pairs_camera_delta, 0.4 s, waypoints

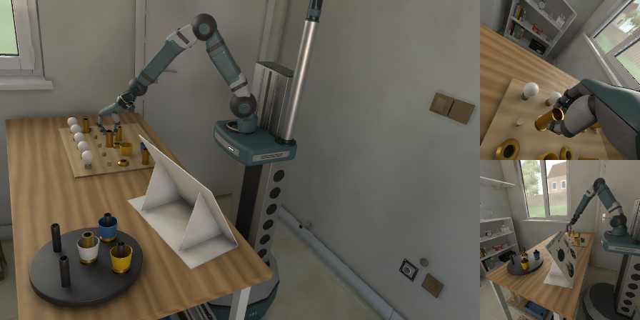R -553 -119 1517, -15 88 45, -99 -11 -12, 21, tips 15 26 125, 21 64 125, 4 61 125. Base. Camera 796, 14 -88 -44

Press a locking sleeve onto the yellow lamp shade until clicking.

position x=+42 y=+48 z=-108 rotation rx=+1.5 ry=-11.1 rz=-5.9 grip=-15 thumb thumb_x=+0 thumb_y=+14 thumb_z=-4 index index_x=-1 index_y=-9 index_z=-3 middle middle_x=+0 middle_y=-5 middle_z=-2 | base forward=+0 left=+0 turn_left=+0.0
